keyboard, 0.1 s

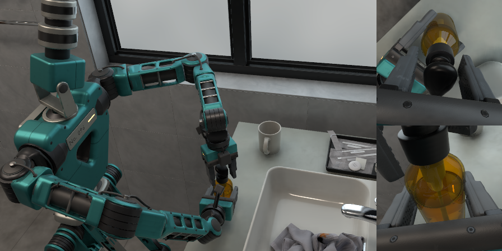R -3 1010 956, 26 26 93, 96 0 -27, 64. L -4 935 941, 3 100 -6, 93 -1 36, 58. Camera 1063, -7 61 79, 99 11 0

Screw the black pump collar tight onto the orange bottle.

R> x10 L> r9 q3
